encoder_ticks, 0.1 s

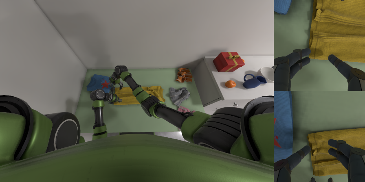R joints -37 30 67 37 -78 125, 501 189 831, -12 0 -99, 5 -100 0, 39, tips 0 -29 146, 12 28 147, -12 28 147. L joints 8 -20 126 41 -100 92, 361 188 832, 13 0 -99, 5 -100 0, 40, tips 0 29 146, 12 -28 147, -12 -28 147. Torso joints 619. Base. Head 0 64. Camera 95 2 1603, 43 0 -90, 0 -100 0
1626,2386,2805,2465,1158,3471,39,0,-29,146,12,28,147,-12,28,147,2142,1825,3479,2519,911,3091,40,0,29,146,12,-28,147,-12,-28,147,619,0,0,2048,2049,2778

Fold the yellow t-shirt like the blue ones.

1629,2379,2812,2466,1157,3468,39,0,-28,146,12,27,147,-12,27,147,2136,1826,3471,2517,920,3092,40,0,29,146,12,-28,147,-12,-28,147,619,0,0,2048,2050,2778
